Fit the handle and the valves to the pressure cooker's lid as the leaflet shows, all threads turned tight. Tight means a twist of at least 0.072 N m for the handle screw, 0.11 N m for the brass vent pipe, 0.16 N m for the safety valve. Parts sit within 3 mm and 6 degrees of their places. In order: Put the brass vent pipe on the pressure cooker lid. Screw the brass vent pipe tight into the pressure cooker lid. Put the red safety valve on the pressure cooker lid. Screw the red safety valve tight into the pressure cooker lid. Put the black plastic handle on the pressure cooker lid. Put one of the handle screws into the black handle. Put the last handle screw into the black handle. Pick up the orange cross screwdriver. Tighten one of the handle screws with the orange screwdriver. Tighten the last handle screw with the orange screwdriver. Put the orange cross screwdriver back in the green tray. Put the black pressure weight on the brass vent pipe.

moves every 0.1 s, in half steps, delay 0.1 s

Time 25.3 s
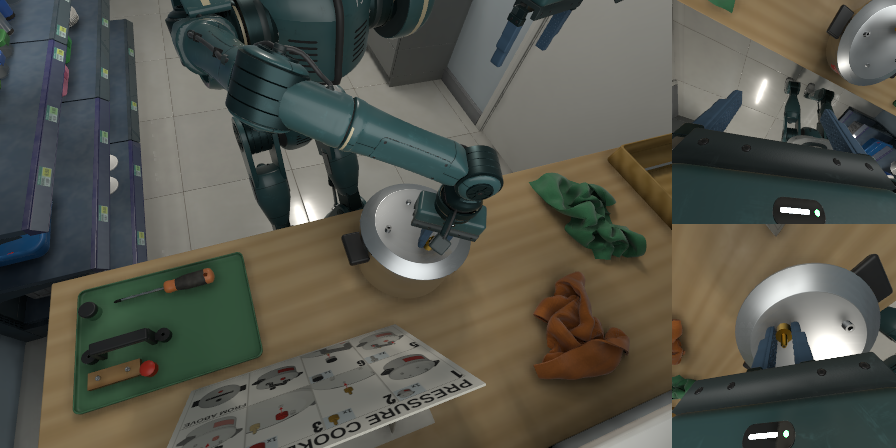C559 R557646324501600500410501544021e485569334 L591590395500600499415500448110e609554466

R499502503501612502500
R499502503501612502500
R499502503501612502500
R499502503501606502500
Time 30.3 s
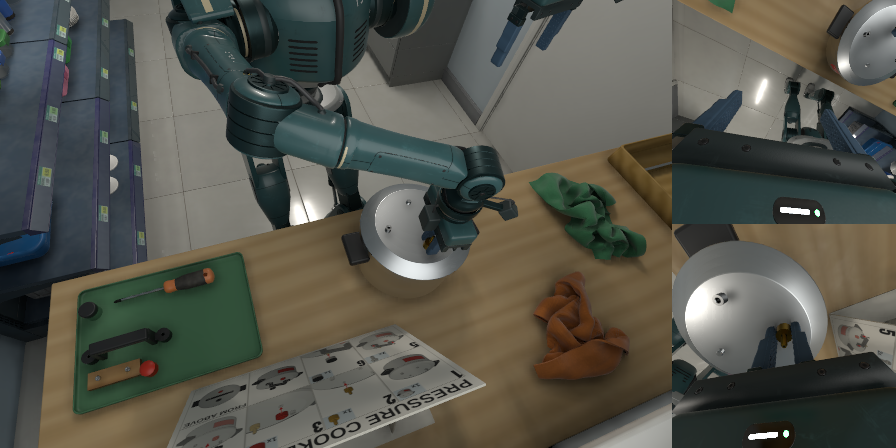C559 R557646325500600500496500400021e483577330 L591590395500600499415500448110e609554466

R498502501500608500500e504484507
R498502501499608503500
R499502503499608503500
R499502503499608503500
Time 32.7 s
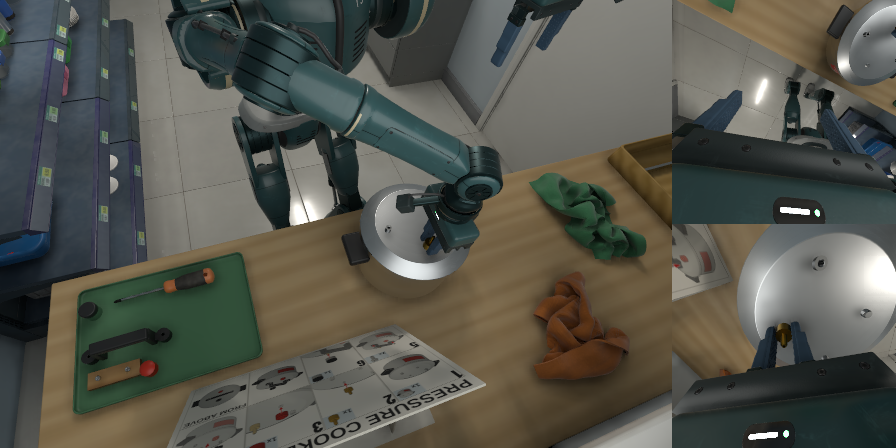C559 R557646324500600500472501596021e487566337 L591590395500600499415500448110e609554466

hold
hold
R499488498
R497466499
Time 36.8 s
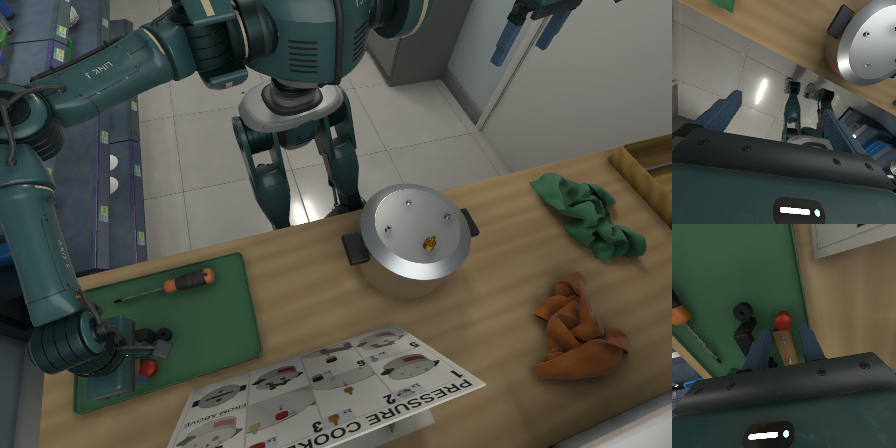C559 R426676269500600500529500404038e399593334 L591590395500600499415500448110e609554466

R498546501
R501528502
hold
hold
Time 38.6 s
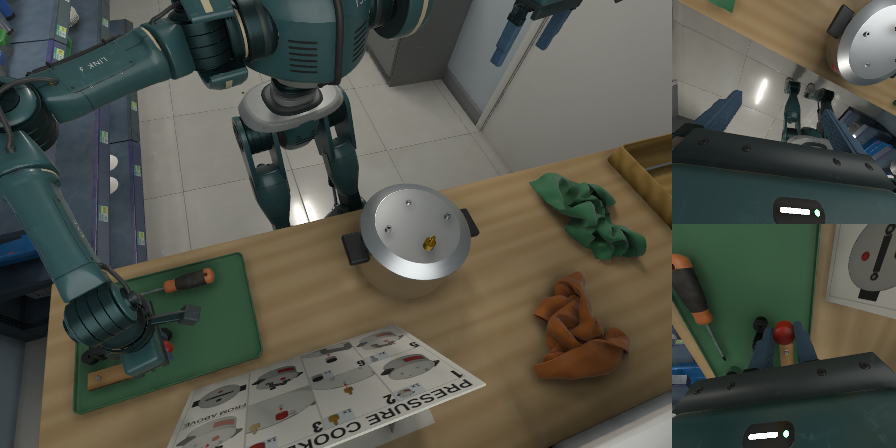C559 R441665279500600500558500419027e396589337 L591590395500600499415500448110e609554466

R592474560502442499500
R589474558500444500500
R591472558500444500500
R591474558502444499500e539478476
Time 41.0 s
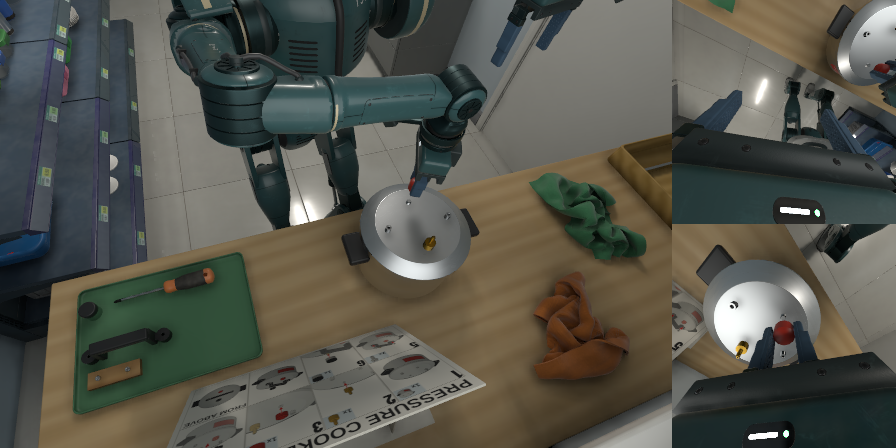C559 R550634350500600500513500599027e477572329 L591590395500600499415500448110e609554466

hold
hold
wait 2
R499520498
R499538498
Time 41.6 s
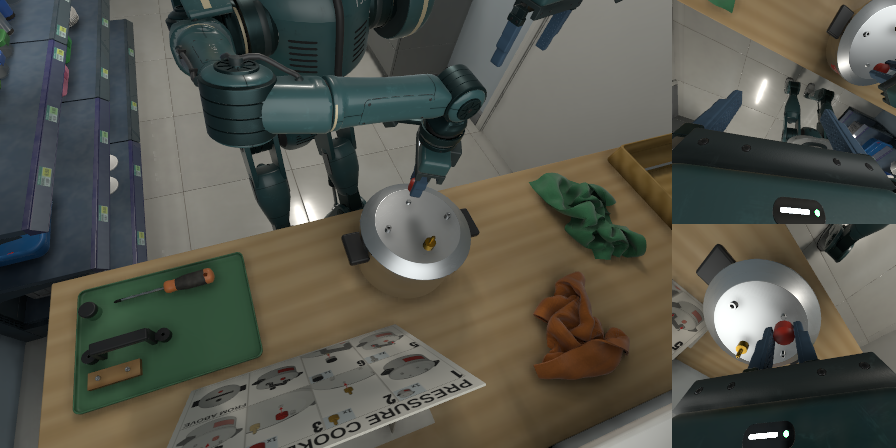C559 R549635350500600500513500599027e477573329 L591590395500600499415500448110e609554466

R500544500
R500542500
R500534500
R500522500
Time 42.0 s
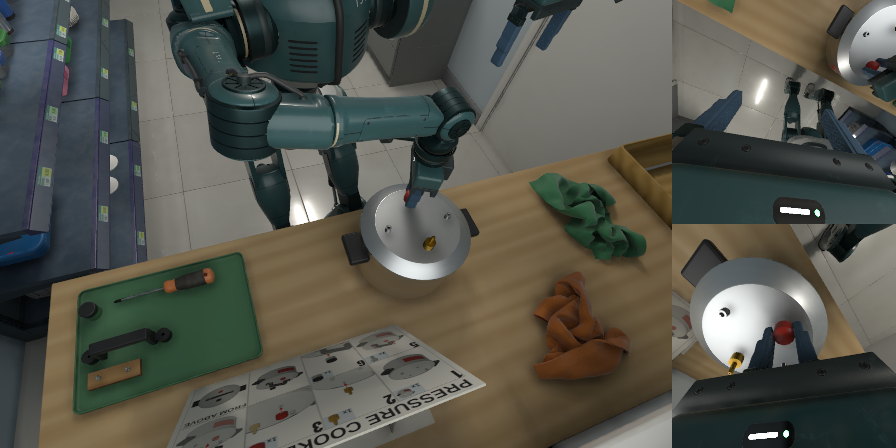C559 R549644350500600500513500599027e478577328 L591590395500600499415500448110e609554466

R500510500
hold
hold
R500504500500546500500
R500504500500594500500e499482504
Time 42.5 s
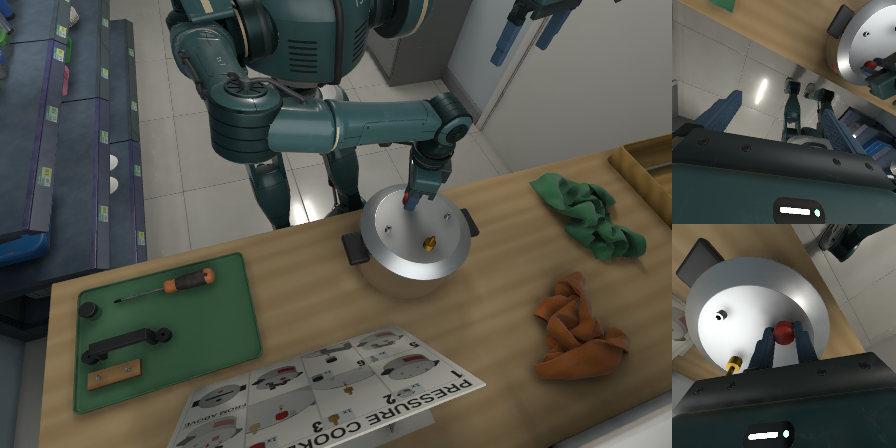C559 R549645350500600500518500598027e478577328 L591590395500600499415500448110e609554466

R498504501500610500500
R498504501500612500500
R498504501500612500500
R498504501498612501500e502480508
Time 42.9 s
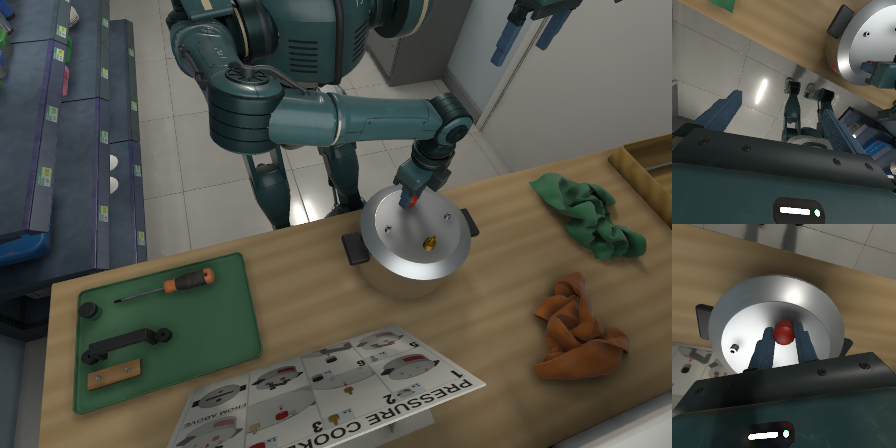C559 R549645350500600500585500553027e478574329 L591590395500600499415500448110e609554466

R498504501498612501500
R497504499498612501500
R498504501500612500500
R498504501500614500500e505478511
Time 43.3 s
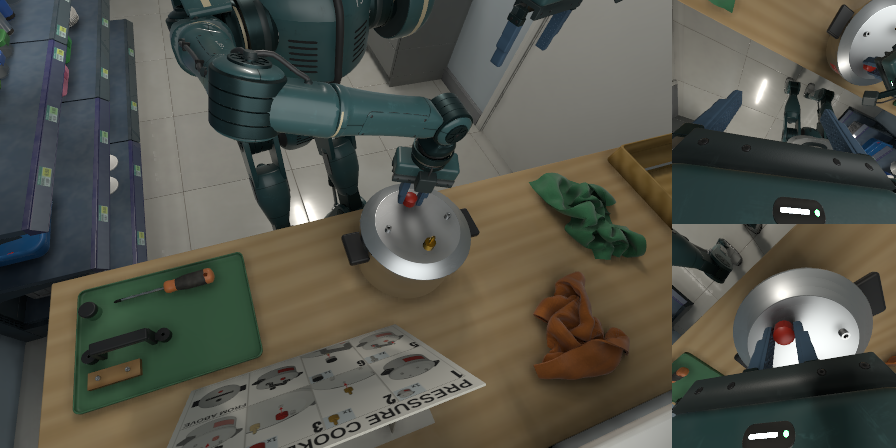C559 R549645350500600500596500472027e479570331 L591590395500600499415500448110e609554466

R498504501498614501500
R498504501498612501500
R498504501498612501500e507474515
R496504501498612501500
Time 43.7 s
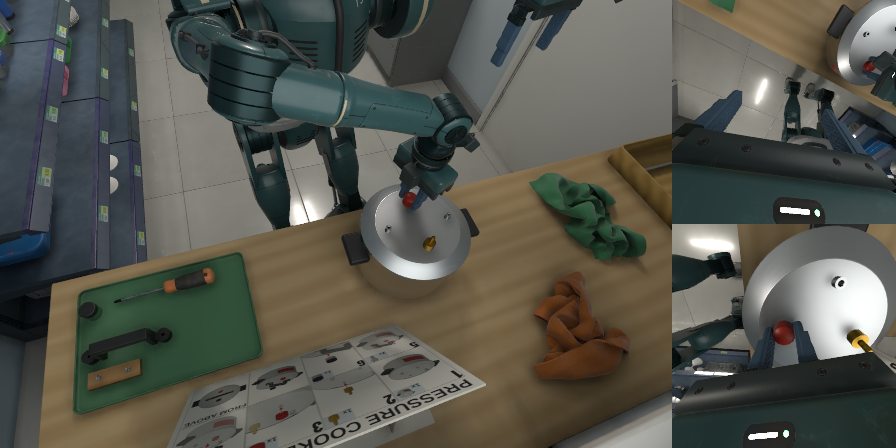C559 R550645350500600500542500409027e480564333 L591590395500600499415500448110e609554466

R496504501498612501500
R496504501499612503500e511472522
R496504501499612503500
R496504501499612503500
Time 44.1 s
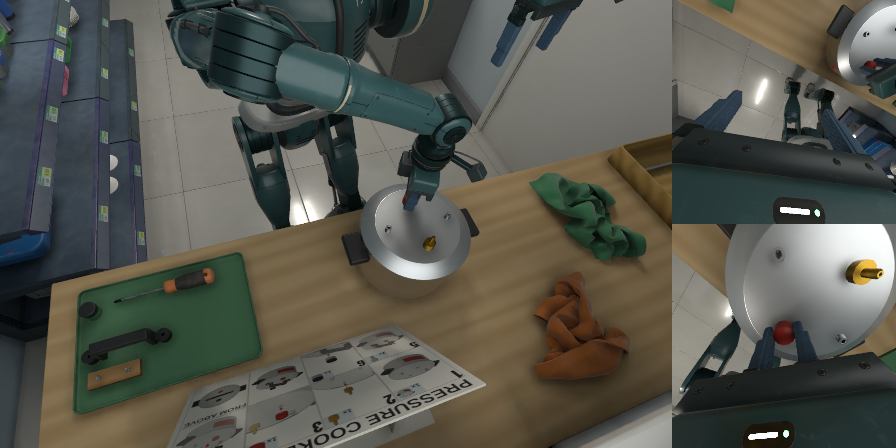C559 R550645349501600500459500409027e481558337 L591590395500600499415500448110e609554466

R497504503499612503500
R497504503499612503500
R497504503499612503500e517470535
R497504503499614503500
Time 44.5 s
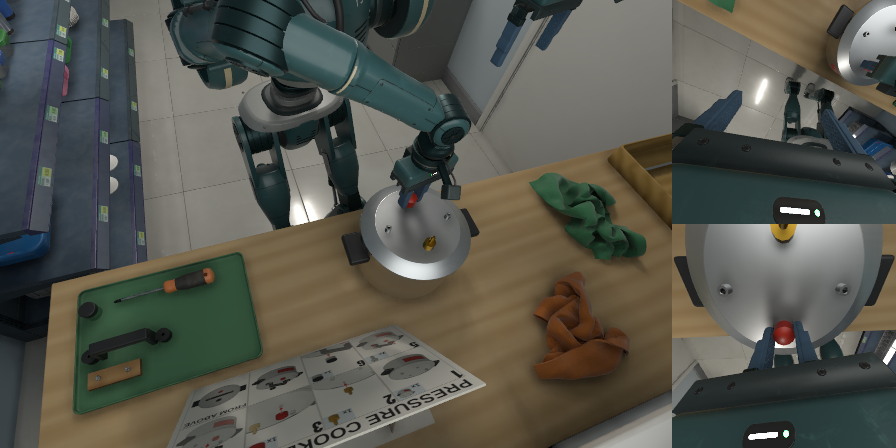C559 R550645349501600500405501470027e484552343 L591590395500600499415500448110e609554466

R497504503501612502500e514482525
R497504503501612502500e507496510
R497504503501612504500e507496510
R497504503501612504500
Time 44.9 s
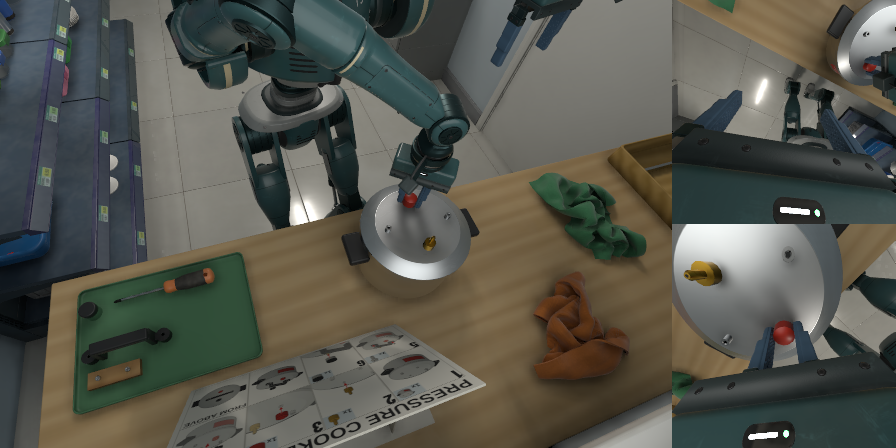C559 R550645349501600500415501552027e485549347 L591590395500600499415500448110e609554466

R497504503501612502500
R497504503501606502500
R497504503501566504500
hold
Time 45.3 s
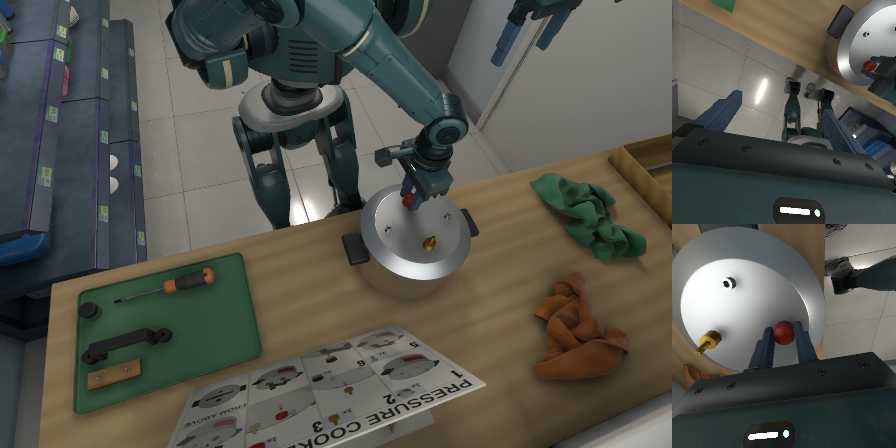C559 R550645349501600499476501597027e488545354 L591590395500600499415500448110e609554466

R497504503501504502500
hold
hold
R497502503503500501511
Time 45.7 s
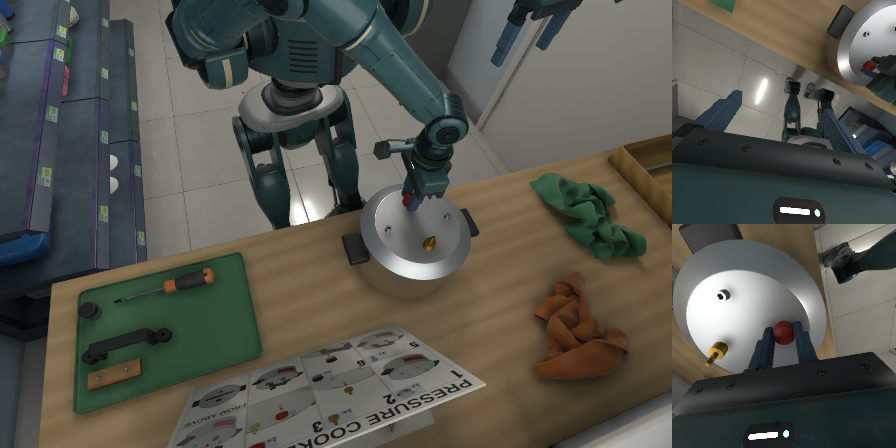C559 R550645349501600499480501598027e489545354 L591590395500600499415500448110e609554466

R497502503503492501500
R499500503501452502500
R500498500500410500500
R502498499502392499500
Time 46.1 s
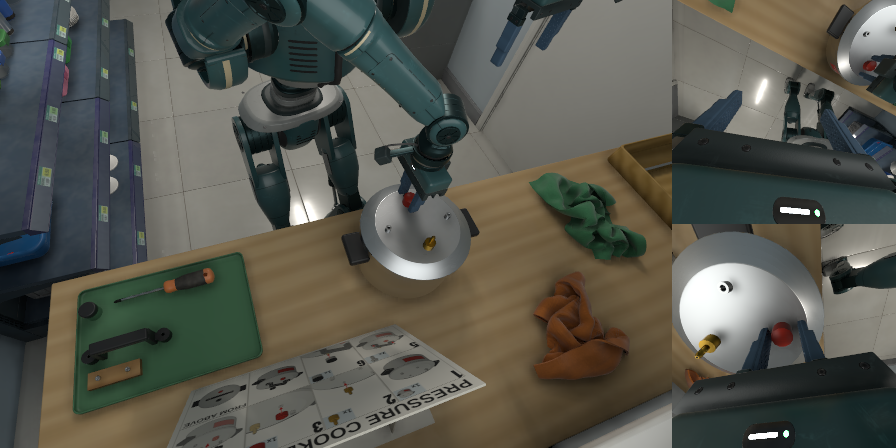C559 R549645350500600500447500585038e487547350 L591590395500600499415500448110e609554466

R500500500502388499500
R500500500500388500500
R500500500500390500500
R501500497502390499500
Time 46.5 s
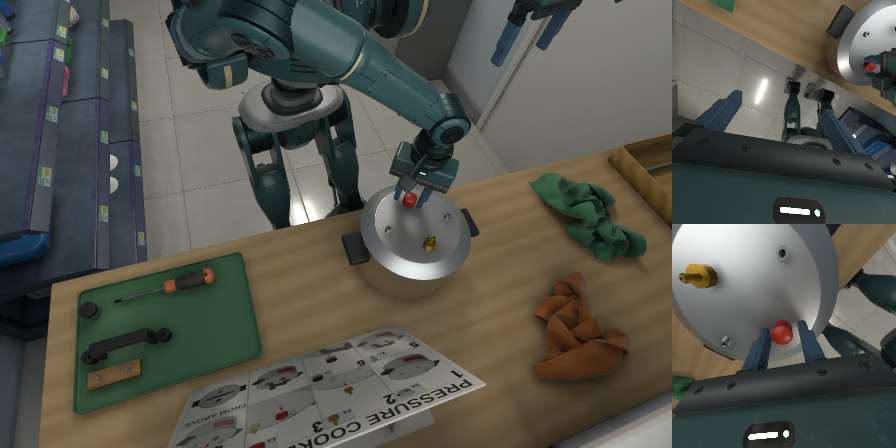C559 R549645350500600500401500516038e484553343 L591590395500600499415500448110e609554466

R501500497502388499500
R500500500501388497500
R500500500502388499500
R500502500500388500500
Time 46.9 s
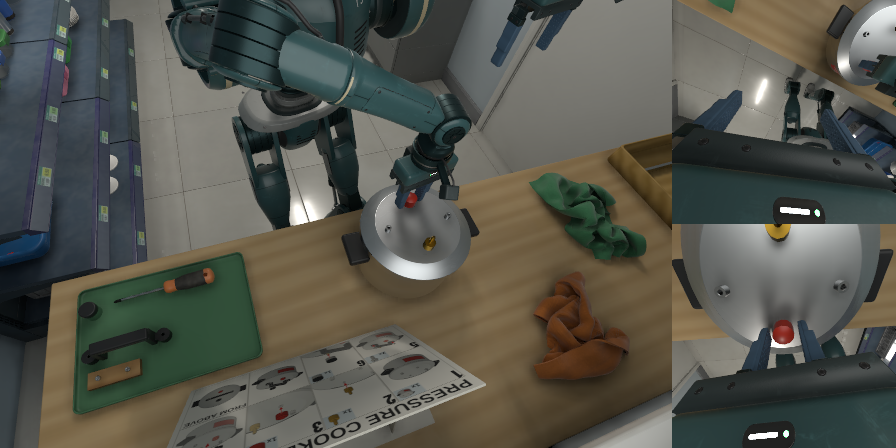C559 R549645350500600500423500436038e481560336 L591590395500600499415500448110e609554466

R500502500500388500500
R500500500500388500500
R500500500502390499500e494520487
R500500500502390499500
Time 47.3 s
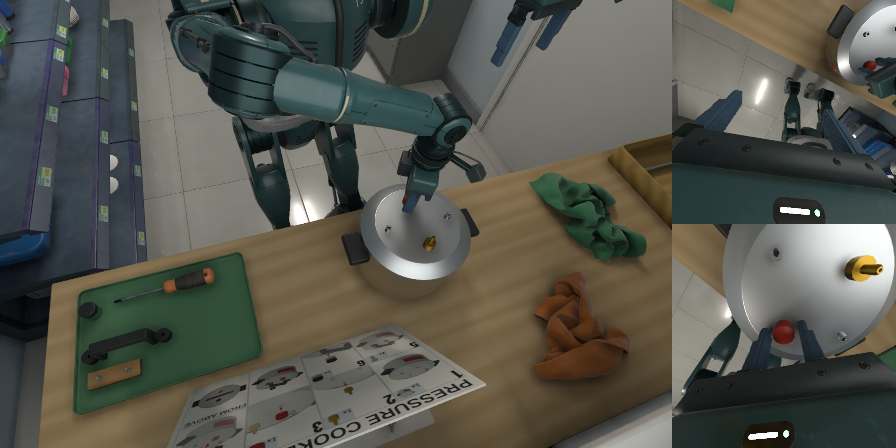C559 R549645350500600500498500400038e480566333 L591590395500600499415500448110e609554466

R500500500500388500500
R500500500500388500500
R500500500502388499500
R500500500502388499500e498516492
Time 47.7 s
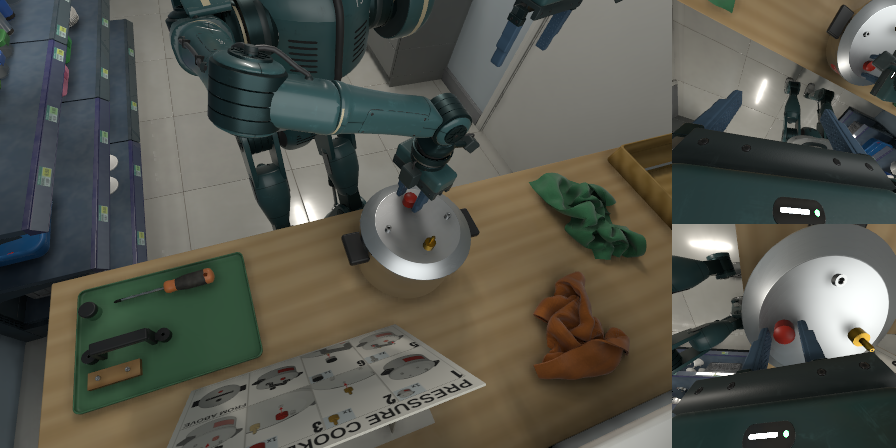C559 R549645350500600500574500433038e478571330 L591590395500600499415500448110e609554466

R500500500500388500500
R500500500500388500500
R500502500501396502462
R500502500501436502500
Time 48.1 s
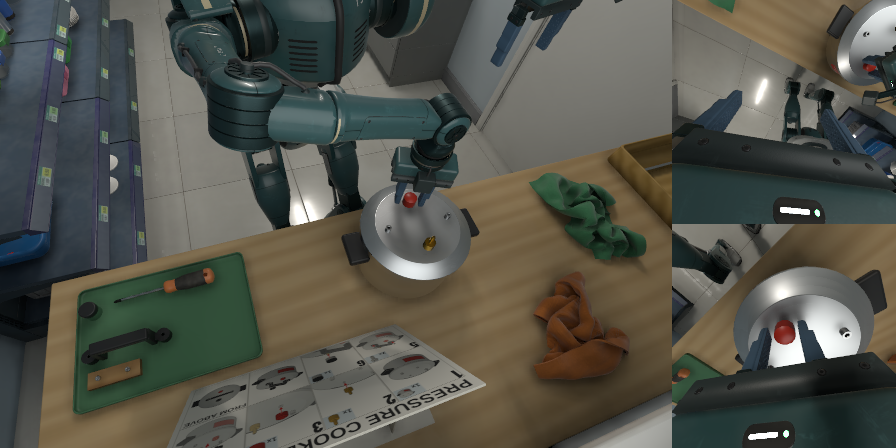C559 R549645350500600500599500510033e478575329 L591590395500600499415500448110e609554466

R500500500500478500500
hold
R498500501500508500500
R498500501500548500500
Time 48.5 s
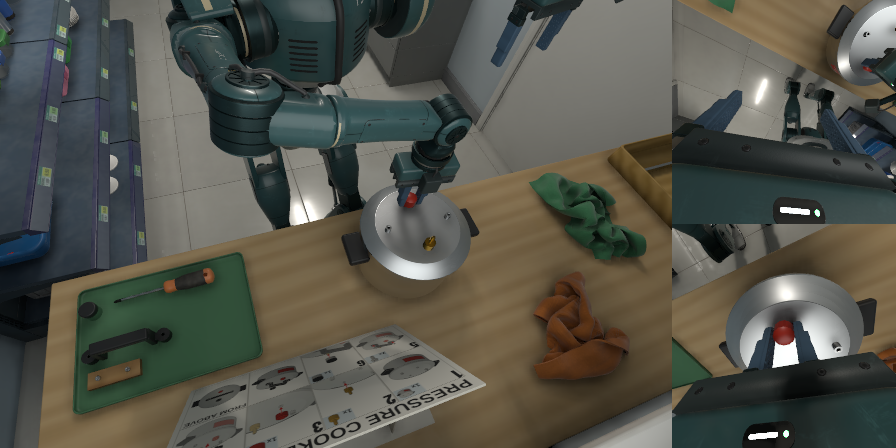C559 R549646350500600500598500518027e478575328 L591590395500600499415500448110e609554466

R498500501500592500500e502480508
R498500501500610500500
R498500501498614501500
R498500501498616501500
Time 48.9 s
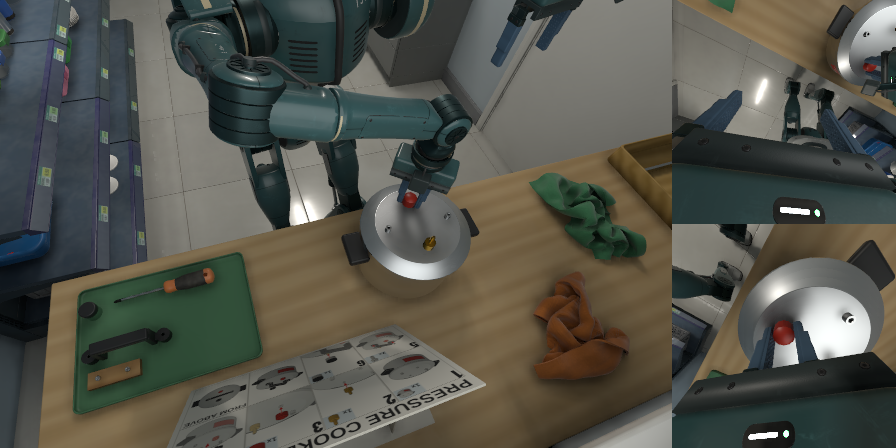C559 R549646350500600500584500446027e479572330 L591590395500600499415500448110e609554466

R498500501498616501500
R498500501498614501500e506474513
R498500501498614501500
R498500501498614501500
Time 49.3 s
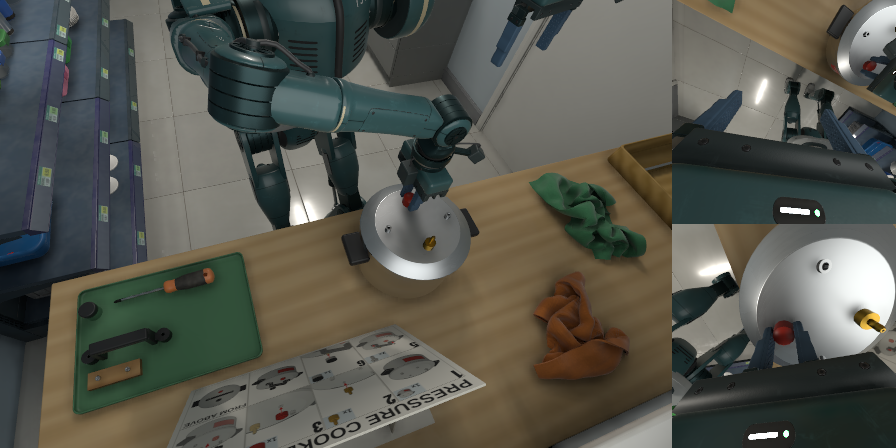C559 R549646350500600501513501401027e479567332 L591590395500600499415500448110e609554466

R498500501498614501500
R498500501498614501500e508468520
R498500501499612503500
R498500501499612503500
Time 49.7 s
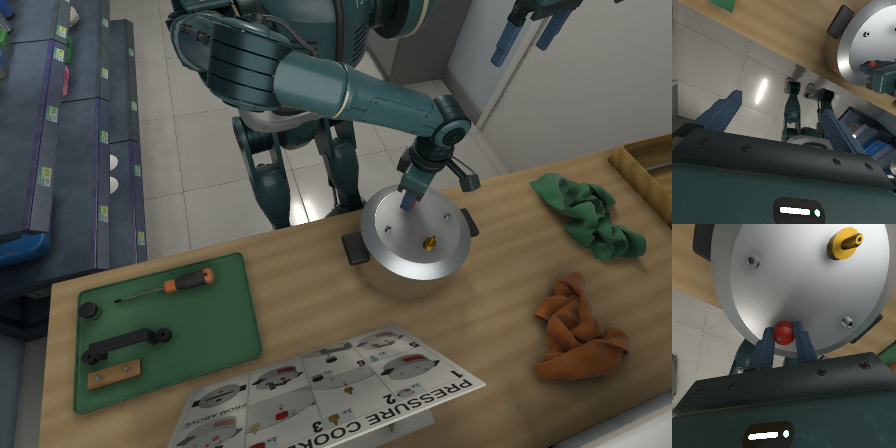C559 R549646350501600501433501426027e480561335 L591590395500600499415500448110e609554466

R498500501499612503500
R498500501499612503500
R498500501499614503500
R497500503499614504500e517466535
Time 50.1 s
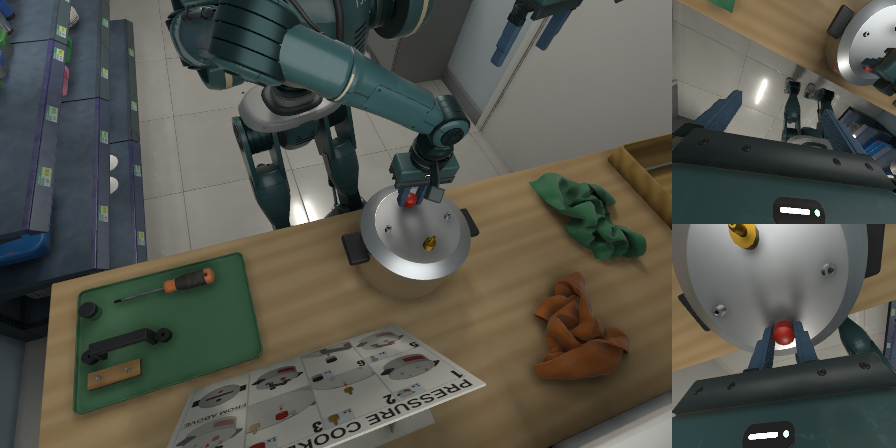C559 R549646349501600500400501503027e482556340 L591590395500600499415500448110e609554466

R497500503499612504500
R497500503499612504500
R497500503499612504500
R497500503501612504500
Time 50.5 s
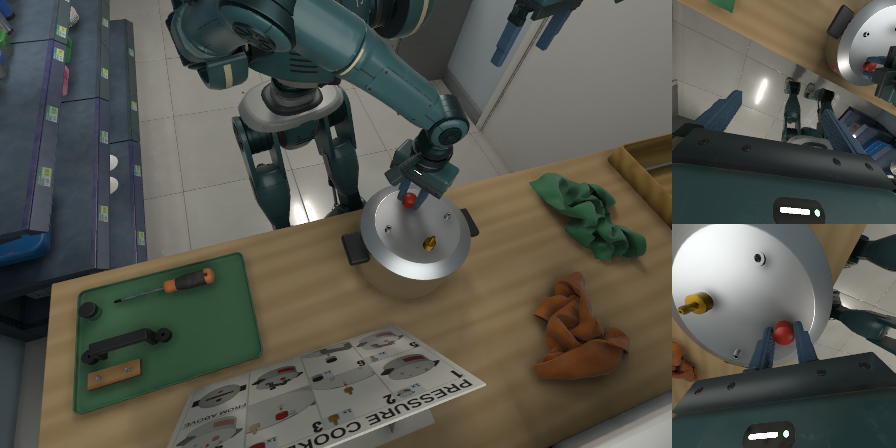C559 R550646349501600499437501577027e486549348 L591590395500600499415500448110e609554466

R497500503501604502500
R497500503501564502500
R497500503501522502500
hold
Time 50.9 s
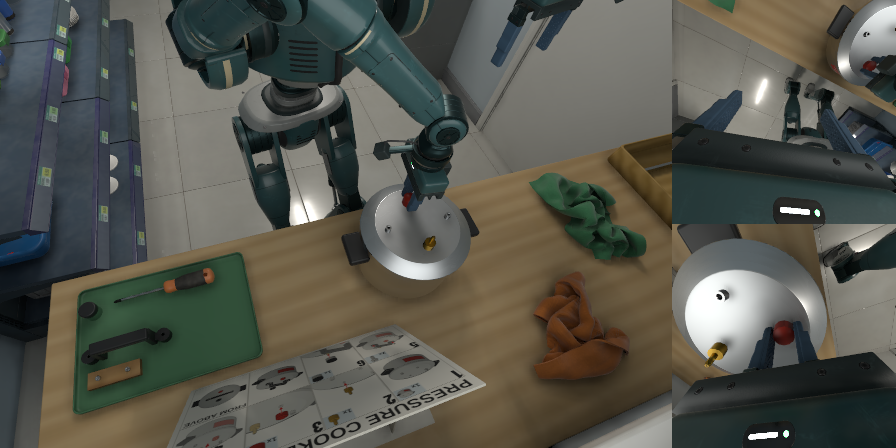C559 R550646349501600499482501598027e488546353 L591590395500600499415500448110e609554466

hold
R497500503501498502511
hold
hold
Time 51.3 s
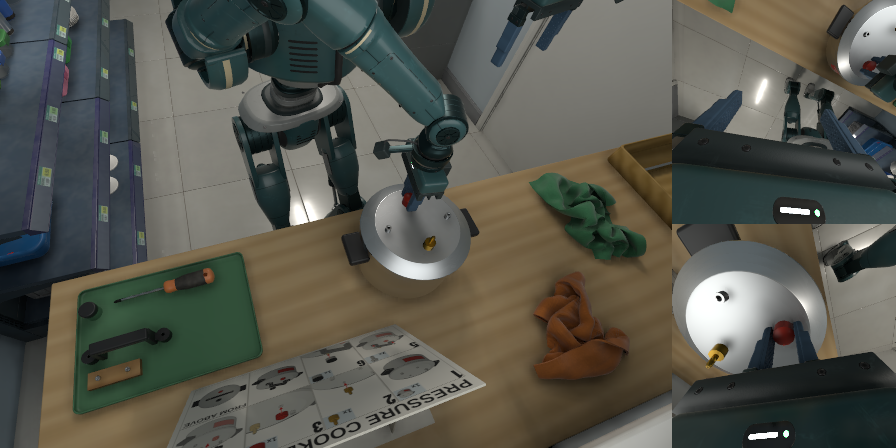C559 R549646350500600499482501598037e488546353 L591590395500600499415500448110e609554466

hold
R502500499502492499500
R500500500502452499500
R500500500500410500500
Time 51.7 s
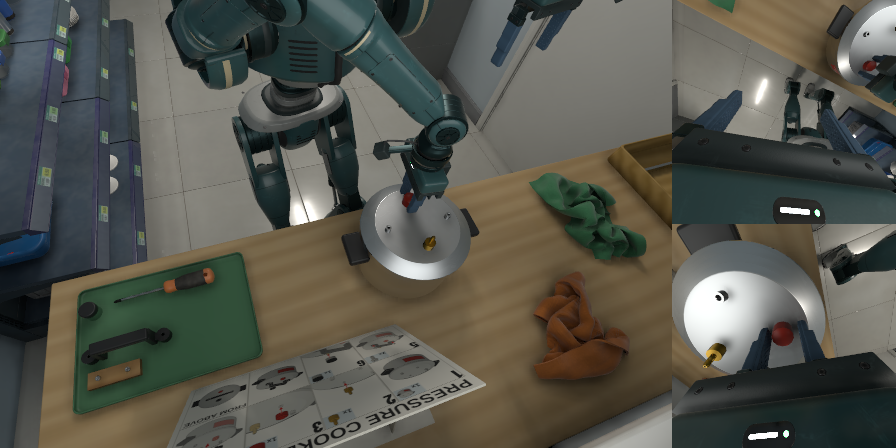C559 R549646350500600500467500594038e487547351 L591590395500600499415500448110e609554466

R500500500500392500500
R502500499500388500500
R501500497502388499500
R499500498502388499500
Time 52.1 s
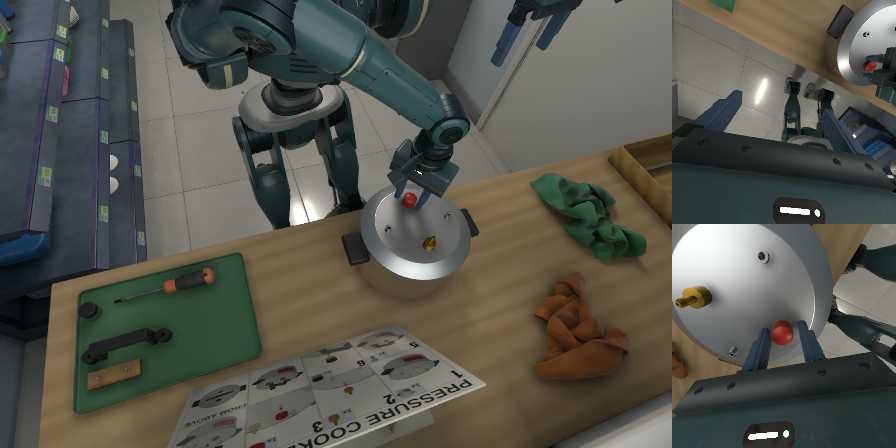C559 R549646350500600500407500538038e484553343 L591590395500600499415500448110e609554466

R500500500500388500500
R500500500500390500500
R500500500502390499500
R500500500502388499500
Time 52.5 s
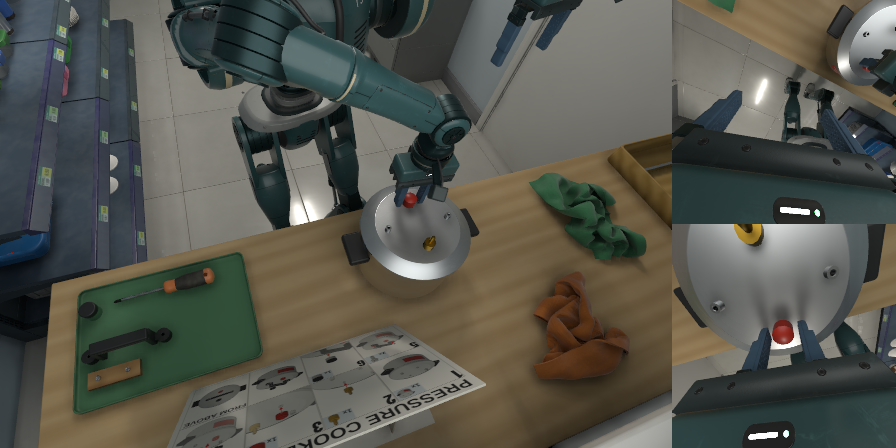C559 R549646350500600500411500455038e481559337 L591590395500600499415500448110e609554466

R500500500500388500500
R500500500500388500500
R500500500502388499500e494520487
R499500498502388499500
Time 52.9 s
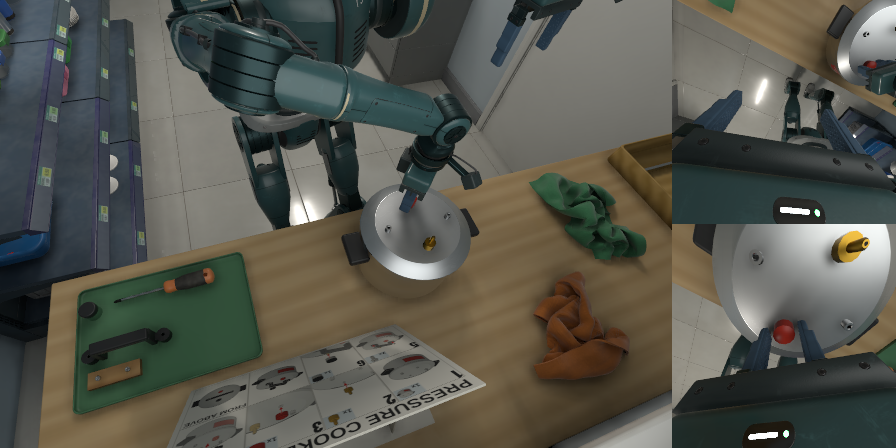C559 R549646350500600500476500403038e480565333 L591590395500600499415500448110e609554466

R500500500500388500500
R500500500500388500500
R500502500502390499500
R500502500502390499500e498518492
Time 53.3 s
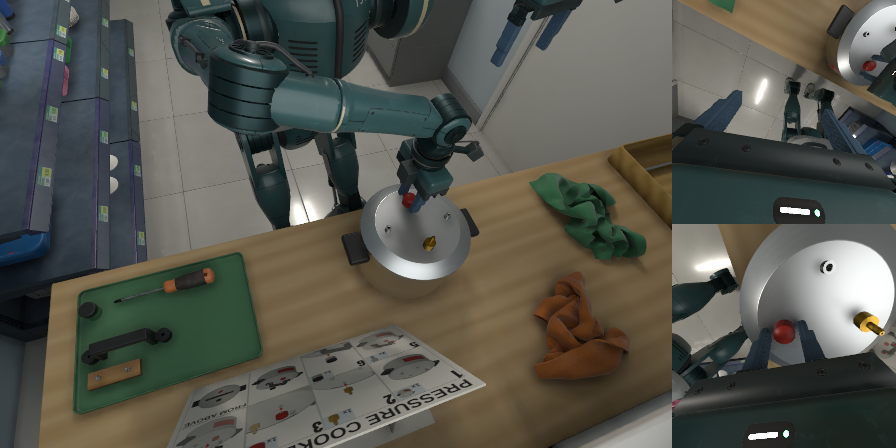C559 R549646350500600500557500418038e478570330 L591590395500600499415500448110e609554466

R500500500500388500500
R500498500500388500500
R500500500503388501500
R501500497500396500462
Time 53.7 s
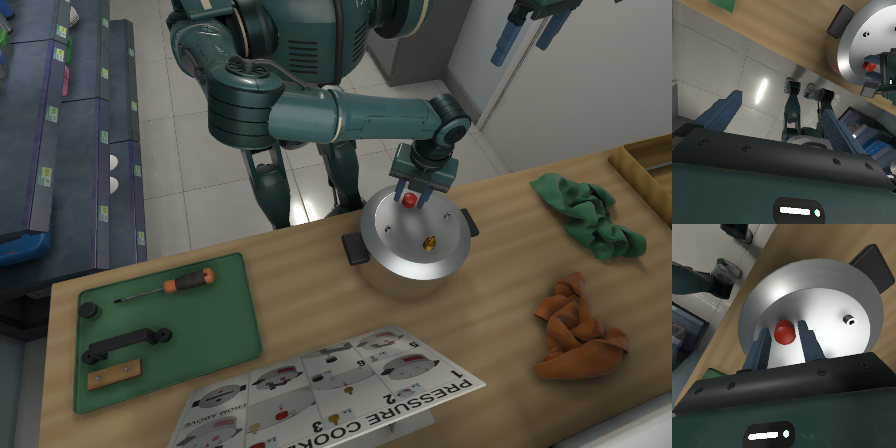C559 R549646350500600500599500489038e478574329 L591590395500600499415500448110e609554466

R500502500500436500500
R501500502500478500500
hold
R498500501500508500500
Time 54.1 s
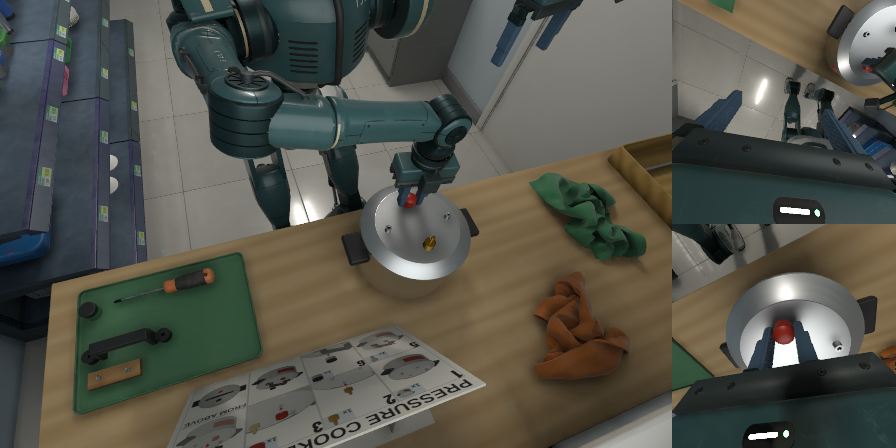C559 R549646349500600500598500518027e478576328 L591590395500600499415500448110e609554466

R498500501501548502500e504486505
R498500501501590502500
R499500503498610501500
R499500503498612501500
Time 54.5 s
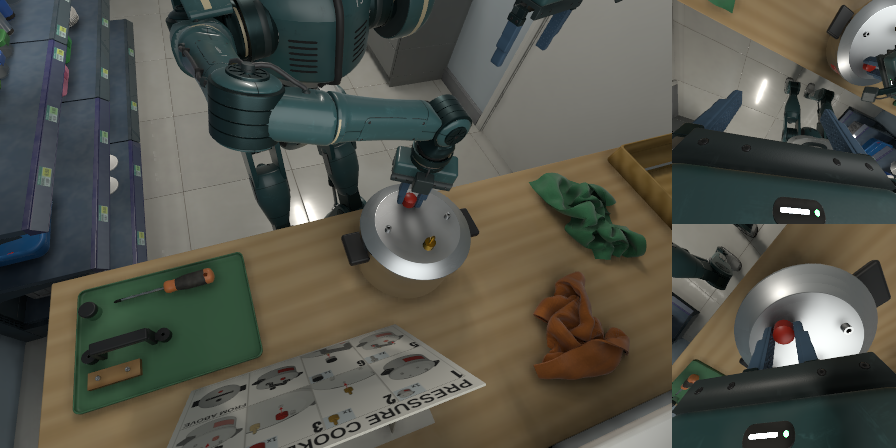C559 R549646349500600500592500462027e478573329 L591590395500600499415500448110e609554466

R499500503500612500500e505480509
R501500502500612500500
R501500502498612501500
R501500502498612501500e506476513
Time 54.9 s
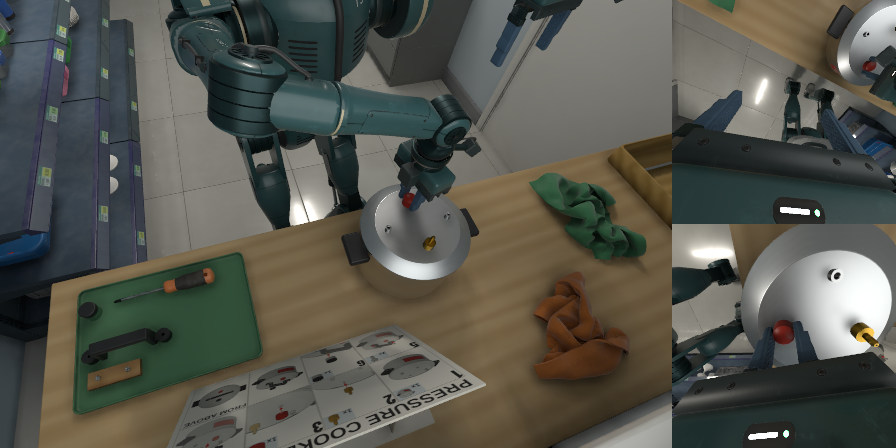C559 R549646350500600500532500405027e479569331 L591590395500600499415500448110e609554466

R501500502498612501500
R500500500498614501500
R500500500498614501500e507472517
R500500500498612501500
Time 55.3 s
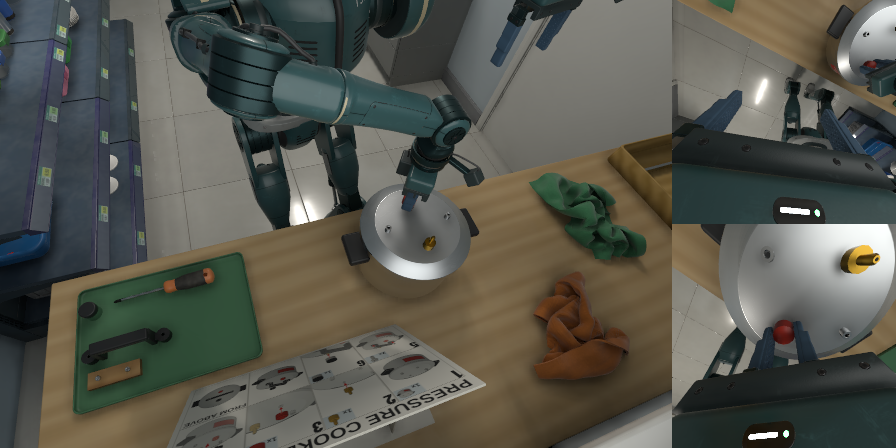C559 R549646350500600500449501414027e480563334 L591590395500600499415500448110e609554466

R500500500498612501500
R500500500499612503500
R500500500499612503500e513470527
R498500501499612503500
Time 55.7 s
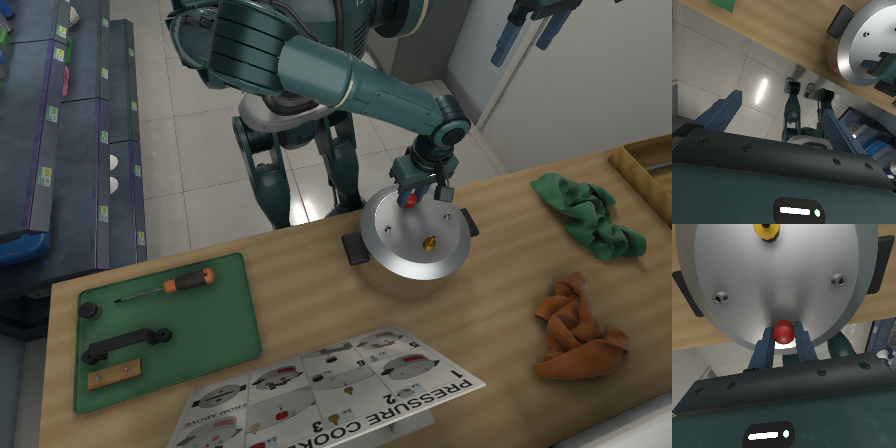C559 R549646350501600501402501483027e482557338 L591590395500600499415500448110e609554466

R498500501499612503500
R498500501499612503500
R498500501499612504500
R496500501499612504500
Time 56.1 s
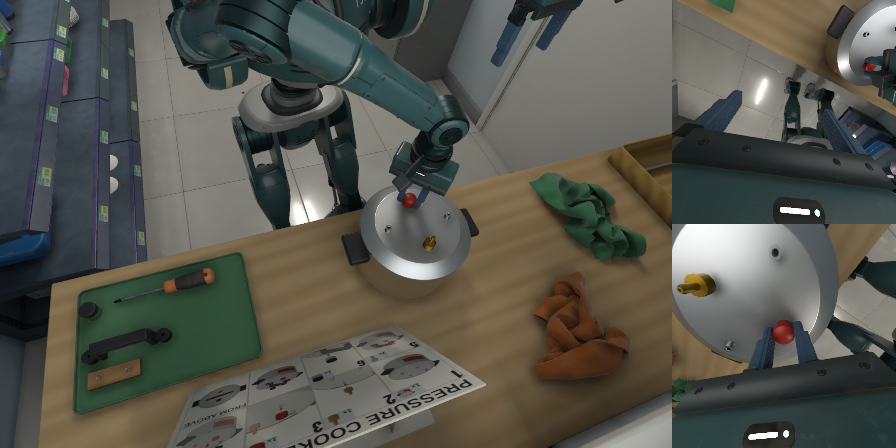C559 R550646349501600500423501563027e485551345 L591590395500600499415500448110e609554466

R496500501499612504500
R496500501501606502500
R497500503501566502500
hold
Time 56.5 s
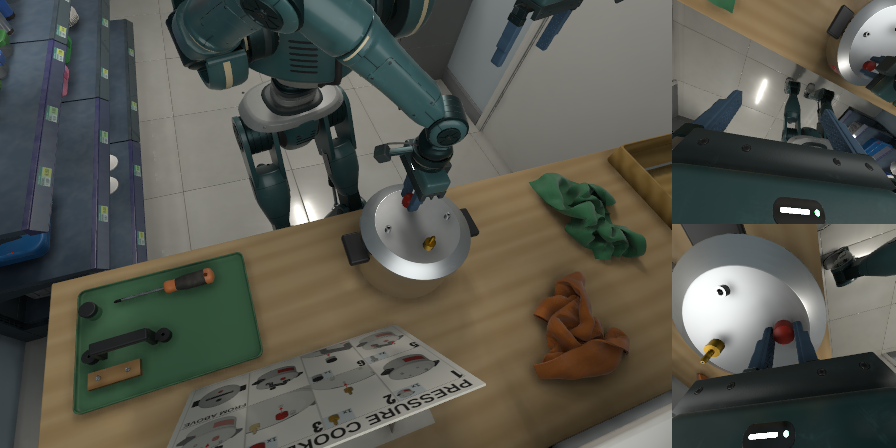C559 R550646349501600500483501598027e488547352 L591590395500600499415500448110e609554466

R497500503501502502500
hold
R497500503501498502511
hold
hold
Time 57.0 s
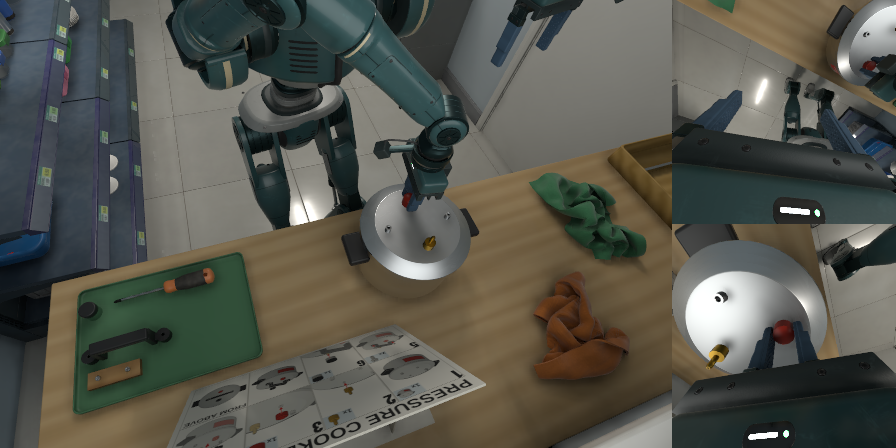C559 R549646349500600500484500599032e488547352 L591590395500600499415500448110e609554466

R500500500
R500500500500492500500
R500500500500452500500
R500500500502410499500
